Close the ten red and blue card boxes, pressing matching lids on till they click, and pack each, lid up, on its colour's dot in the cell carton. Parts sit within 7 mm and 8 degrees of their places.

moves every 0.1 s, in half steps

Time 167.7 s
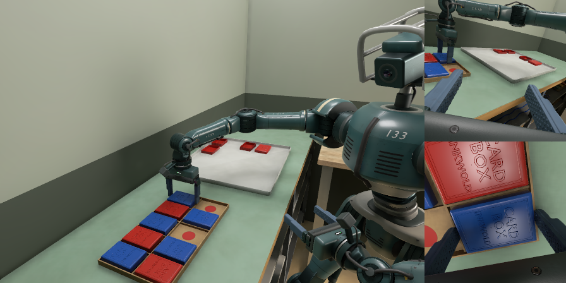C520 R475632463500600500410500543103e535570507 L558602397461500592592500539085e633564309

R502452515498508501500
R508446542497522502500
R515450574497534502500
R521462601495540503500
R525476617495542503500
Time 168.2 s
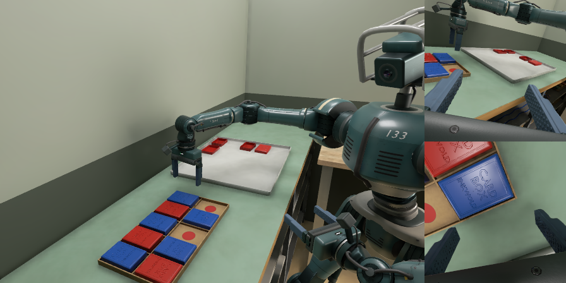C520 R478620478498600498422500562103e540565523 L558602397461500592592500539085e633564309

R525486621495544503500e554492591
R525492621497544502500e558494582
R524496624498544504500e561500576
R525498626498544504500
R526500623498544504500
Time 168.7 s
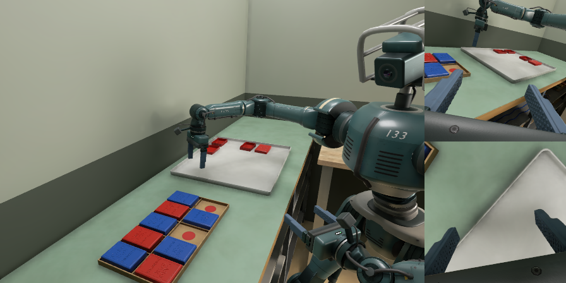C520 R484617509493600496450500587103e557565545 L558602397461500592592500539085e633564309

R524504624498544505500
R524506624498542505500
R525506626498544505500
R524506624500544504500
R524508624501544506500
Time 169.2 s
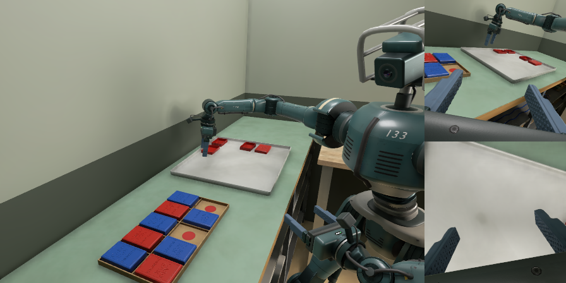C520 R491618543487599498490501600103e573566557 L558602397461500592592500539085e633564309

R525510626501544506500
R526510623501542506500
R524510615503540505500
R521510598502534503500
R518508584502528503500
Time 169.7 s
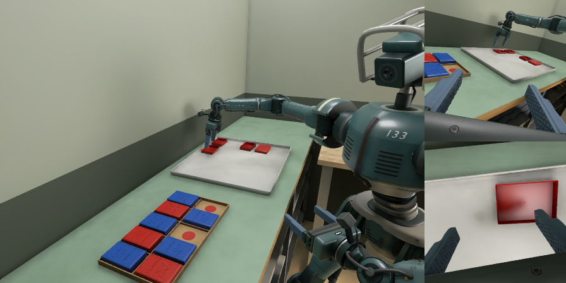C520 R498621578482598506532500595103e581567561 L558602397461500592592500539085e633564309

R514506561502522503500
R510504542502516503500
R504502523501508502500
hold
R500500500
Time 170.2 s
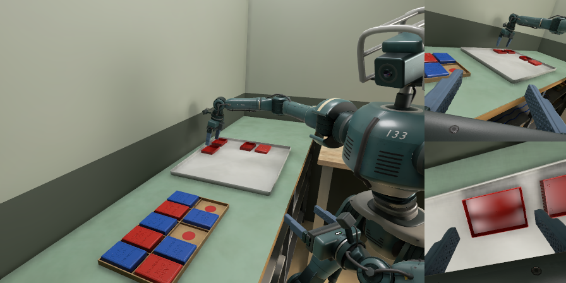C520 R500622588481598508544501590103e582567561 L558602397461500592592500539085e633564309

hold
hold
R491516505502500499507
R486534508502502499500
R487544505
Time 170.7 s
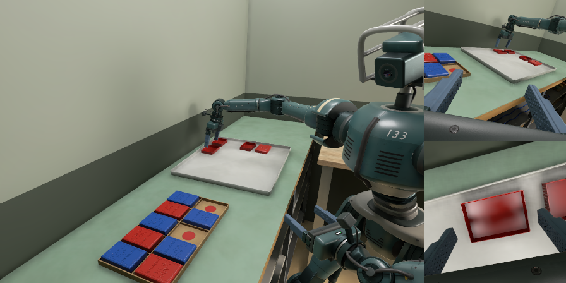C520 R499626589482598509544500590110e580567560 L558602397461500592592500539085e633564309

R495544503
R500534500
R500522500
R500510500
hold
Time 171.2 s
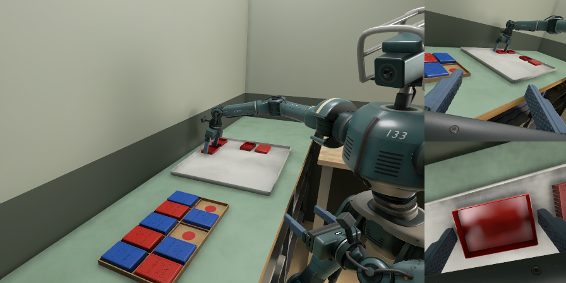C520 R498634589482598509545500590110e578567560 L558602397461500592592500539085e633564309

hold
R500500500500500500477
hold
hold
hold
hold
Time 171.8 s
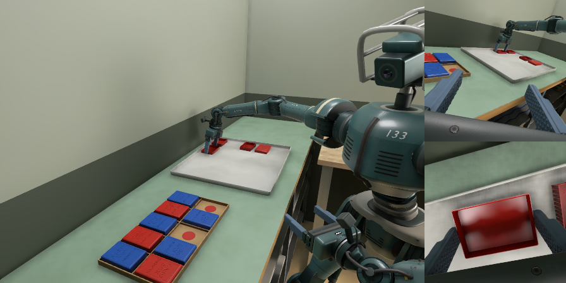C520 R498634589481598509545500590098e578567560 L558602397461500592592500539085e633564309

hold
R500488500
R500468500
R500446496500498500500
R502426487500492500500
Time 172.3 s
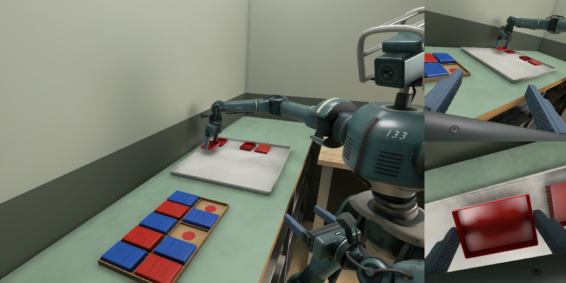C520 R498627589481598509544500590098e579567560 L558602397461500592592500539085e633564309

R506414467500486500500
R513410438499482498500
R518418414499480498500
R521434396499480498500
R524454385497480499500
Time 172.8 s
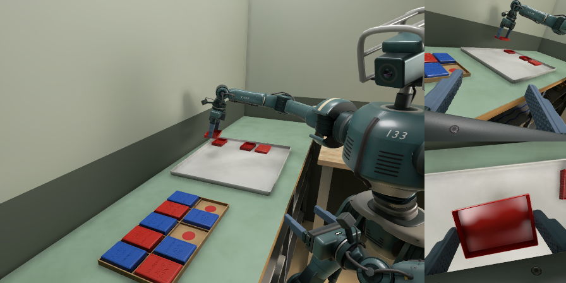C520 R503604568480598507527499596098e586565563 L558602397461500592592500539085e633564309

R523466379497480499500
R525474373499480498500e504504502
R526484372499480498500e496504500
R527488370497480499500e485502497
R528492371497480499500e477500492
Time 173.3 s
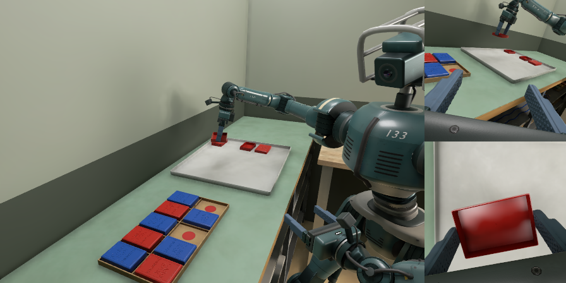C520 R510598534479598503509499600098e587566563 L558602397461500592592500539085e633564309

R529498369499478498500
R529500369499478498500
R528502371498480497500
R528504371496480498500
R527508370497480499500 L493500508
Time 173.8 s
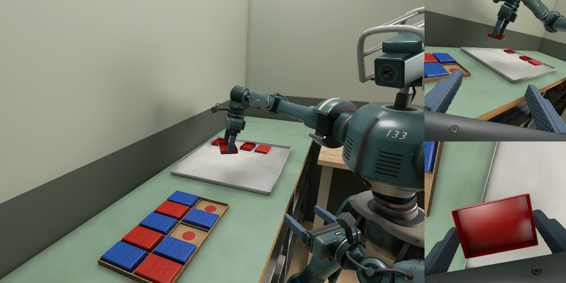C520 R517598500479598498490499599098e575565558 L558602397461500592592500539085e633564309

R528508371500480500500 L479502524
R528508371499480498500e423492445 L463502544
R527508374499480498500e421490437 L449502564
R527508377498480501500e423492429 L441502582
R524510385498480501500e430494420 L438502593
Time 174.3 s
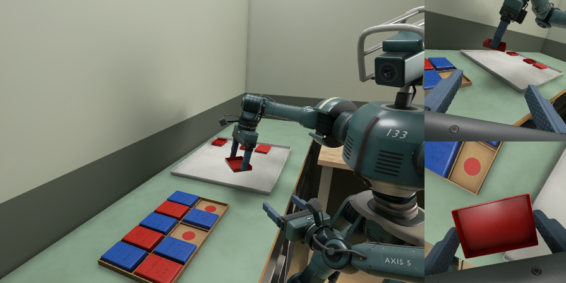C520 R524600469480598495473499596098e553564542 L547602411462500592592500538085e618568315

R523510402499484498500e442494427 L446502591
R518506418499488498500 L458500579
R513504438498490501500 L469498559
R511504459498492501500 L481500539
R507504475 L491500524
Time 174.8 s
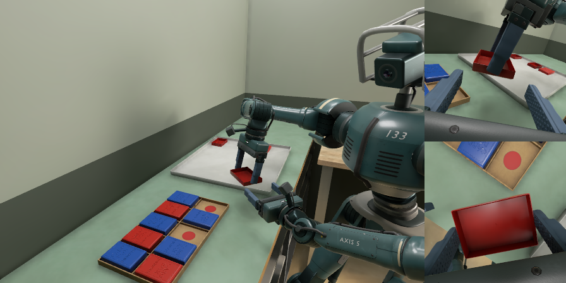C520 R529602448481598492462500592098e542563526 L537602431462499592592500538085e603575325

L496500509
hold
L500500500
hold
L495500512
L484498532498500501500
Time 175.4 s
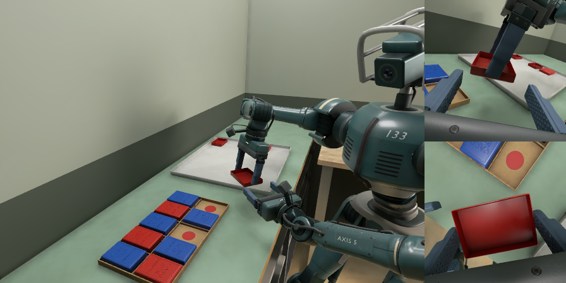C520 R529602447481598492462500592098e541563525 L536602431461500592592500539085e602577327

L476498546
L473500550
L476498543
L484498532
L492500518
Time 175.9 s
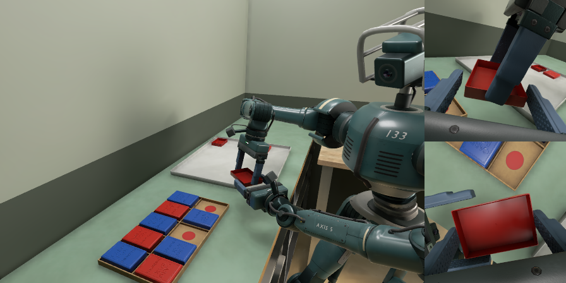C520 R529602447481598492462500592098e541563525 L530602443462500592592500538085e594579335

L497500506
hold
hold
L500500500500500500471
hold
hold
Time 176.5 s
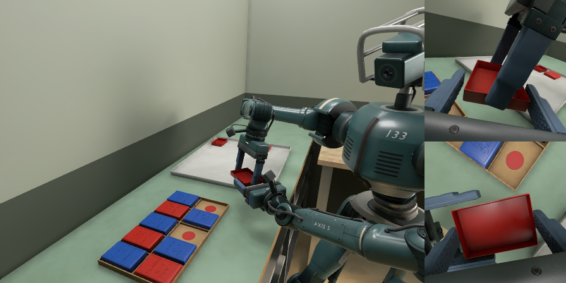C520 R529602447481598492462500592098e541563525 L529602445461500592592500539080e594580336

hold
hold
hold
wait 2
R502500499502500499512
hold
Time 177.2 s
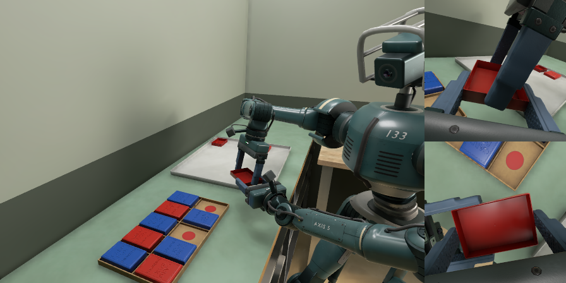C520 R529602447481598492462500592099e541563525 L530602445462500592592500538067e594580336

hold
hold
R498484501
R498458501
R500440500 L500500500495500512500
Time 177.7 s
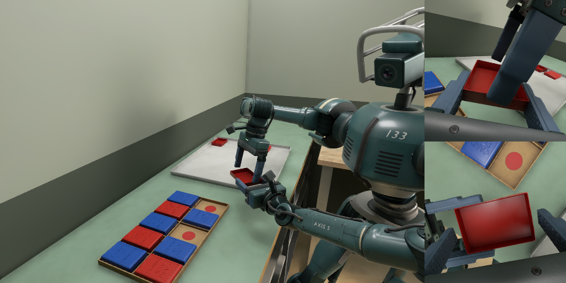C520 R529598447481598493462500592110e541561524 L529602445461500592592500539067e594580336

R502436499 L500500500487500533500
R499448498498500504500 L500500500477500557500
R497474499495500512500 L500500500467500579500
R497490499494500517500 L500500500461500593500
R499492498492500518500 L502500499458500600500e507524501
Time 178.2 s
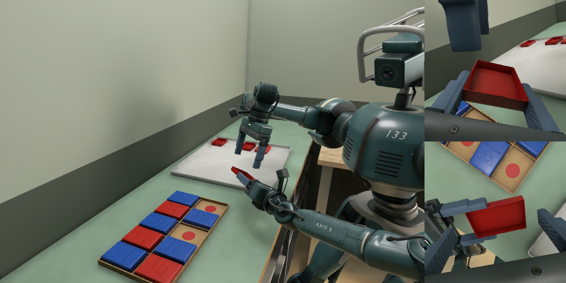C520 R528587447474596490462500592110e541557524 L529602445462500592574560531067e595585336

R499492498493500516500 L500500500459500602500
R498496501496500509500 L501500502459500602500
R498498501498500505500 L500502500458500600500
L500500500459500602500
L501500502459502602500
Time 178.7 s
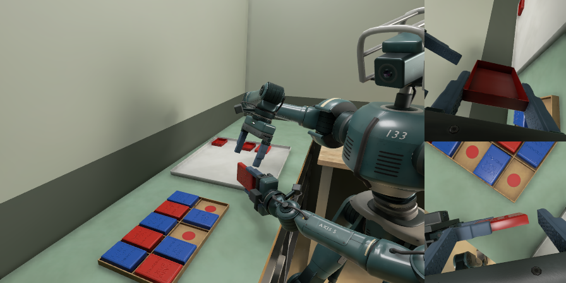C520 R528586447465593486462500592110e542557526 L529601445461500592489599495067e598592336

L501502502458502600500
L500500500460500599500
L500500500460500599500
L502500499463500592500
L501500502467502583500e506516503
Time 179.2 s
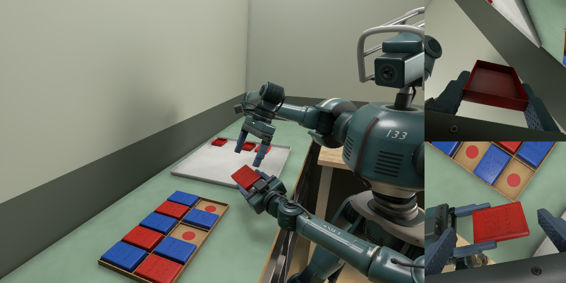C520 R528586447465593486462500592110e542557526 L530602445461500592416542465067e601599337

L500500500472502569500
L500500500479500549500
L500502500487500530500
L500500500495500512500
hold
